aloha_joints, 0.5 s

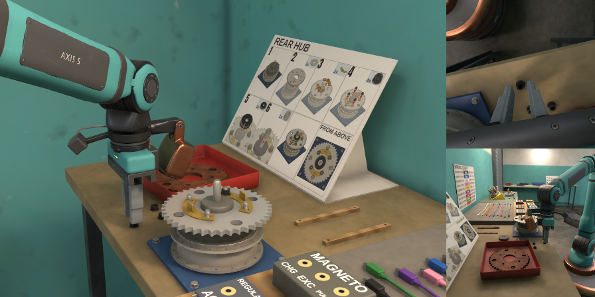R joints -40 -6 118 0 68 40, 449 328 26, 0 0 -100, 0 100 0, 22. Base. Camera 180 -513 438, 44 84 -32, 89 -46 0
[-0.701, -0.107, 2.064, 0.004, 1.185, 0.695, 0.20, 0.000, 0.000, 0.000]

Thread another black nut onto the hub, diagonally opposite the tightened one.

[-0.700, -0.101, 2.080, 0.003, 1.161, 0.698, 0.20, 0.000, 0.000, 0.000]
